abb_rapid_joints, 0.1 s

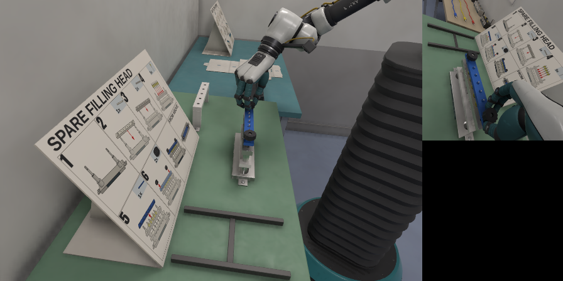R joints -7 50 119 29 -72 37, 424 -412 134, 0 0 -100, 97 -24 0, 20, tips 14 29 124, 26 63 125, 6 66 125, -10 43 56, -22 42 50. Torso joints 436. Base. Camera 1023 -122 470, -66 -46 -59, -60 79 6
MoveAbsJ [-6.7,50.4,118.9,29.3,-71.6,37.5], vmax, fine, tool0;
g_MoveTo 20.2;
Set_thumb [14.2,29.2,124.2];
Set_index [25.9,63.3,124.7];
Set_middle [6.2,65.5,124.8];
Set_ring [-9.8,43.4,55.6];
Set_little [-22.2,41.9,50.4];
Set_torso [435.9];
Set_base [0.0,0.0,0.0];

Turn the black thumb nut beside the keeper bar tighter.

MoveAbsJ [-5.0,46.8,118.9,25.1,-75.6,39.0], vmax, fine, tool0;
g_MoveTo 4.7;
Set_thumb [30.2,68.2,105.2];
Set_index [21.0,44.3,117.0];
Set_middle [5.4,47.7,116.6];
Set_ring [-9.9,43.6,55.5];
Set_little [-21.5,41.1,50.9];
